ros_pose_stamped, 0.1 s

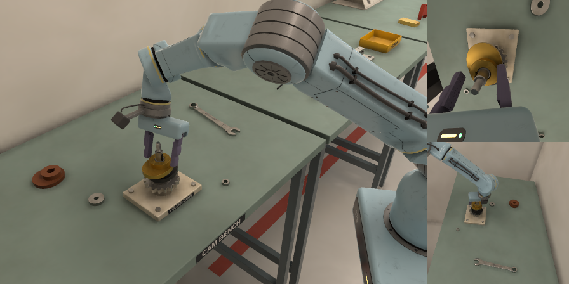R 650 -35 112, 10 32 -94, 95 -30 0, 57. Camera 394 638 639, 14 -80 -58, -99 -17 0
pose: {position: {x: 0.6498, y: -0.0353, z: 0.1115}, orientation: {x: -0.795, y: -0.583, z: -0.135, w: 0.101}}
gripper: {position: 0.0572}

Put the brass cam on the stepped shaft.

pose: {position: {x: 0.6534, y: -0.0335, z: 0.1425}, orientation: {x: -0.761, y: -0.628, z: -0.141, w: 0.083}}
gripper: {position: 0.0602}
